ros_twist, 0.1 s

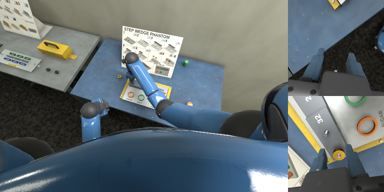R 542 7 94, 4 0 -100, -75 66 -3, 41. L 366 206 114, 42 -1 -91, -88 -25 -41, 48. Base. Head -7 66. Camera 89 -6 821, 41 -5 -91, -12 -99 0

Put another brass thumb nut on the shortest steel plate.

right_twist: {linear: {x: -0.122, y: -0.185, z: 0.069}, angular: {x: 0.06, y: -0.35, z: 0.12}}
right_gripper: {position: 0.041}
left_twist: {linear: {x: 0.186, y: -0.053, z: -0.051}, angular: {x: -0.22, y: 0.33, z: 0.60}}
left_gripper: {position: 0.048}
cmd_vel: {linear: {x: 0.000, y: 0.000}, angular: {z: 0.00}}
head: {pan: 0.00, tilt: 0.00}
